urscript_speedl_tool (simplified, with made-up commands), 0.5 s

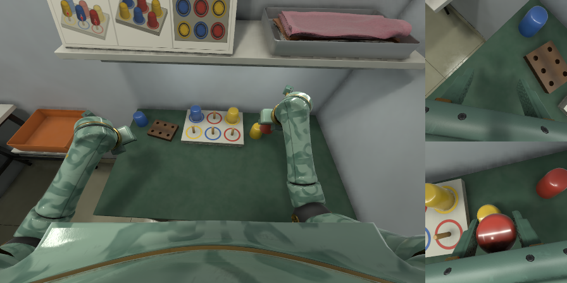R 224 485 396, 3 86 50, 100 -1 -4, 52. L -331 486 298, -24 87 44, 87 -1 49, 70. Base. Head 0 58. Camera 604, 0 85 53, 100 0 0

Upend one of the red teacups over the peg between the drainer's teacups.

right: speedl(in_tool([0.015, -0.159, 0.006, 0.07, 0.00, -0.11]), a=5)
right: rq_move(144)
left: speedl(in_tool([0.000, 0.000, 0.000, 0.00, 0.00, 0.00]), a=5)
left: rq_move(92)
set_base([0.000, 0.000, 0.000])
set_head([0.00, 0.00])
